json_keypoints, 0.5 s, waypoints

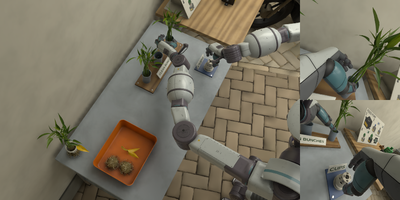R 678 -369 111, 2 -3 -100, 79 -61 3, 60, tips 21 18 153, 30 98 155, 6 99 155. L 969 -321 133, 32 -82 -46, -94 -35 -3, 51, tips 22 -23 153, 34 -93 155, 9 -94 154. Base. Camera 426 688 1598, 24 -37 -90, -82 -57 2
{"right": {"points": [675.9, -365.1, 230.7, 646.0, -344.6, 109.4, 709.8, -393.5, 112.1], "thumb": [21.4, 17.5, 153.2], "index": [29.7, 98.1, 154.7], "middle": [6.0, 98.5, 154.6]}, "left": {"points": [929.9, -221.9, 188.5, 935.7, -333.2, 131.5, 1001.8, -308.7, 134.0], "thumb": [21.6, -22.5, 153.1], "index": [33.6, -93.3, 154.6], "middle": [8.6, -93.5, 154.3]}, "base": [0.0, 0.0, 0.000]}

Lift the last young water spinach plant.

{"right": {"points": [677.0, -340.0, 267.2, 649.8, -310.3, 147.2, 710.9, -362.7, 147.4], "thumb": [21.7, 17.4, 153.2], "index": [29.7, 98.6, 154.7], "middle": [5.8, 99.1, 154.9]}, "left": {"points": [842.8, -129.8, 205.8, 870.4, -238.5, 152.6, 923.1, -204.2, 147.3], "thumb": [21.7, -25.1, 153.1], "index": [33.6, -91.1, 154.6], "middle": [8.6, -91.9, 154.3]}, "base": [-0.1, 0.2, 0.000]}
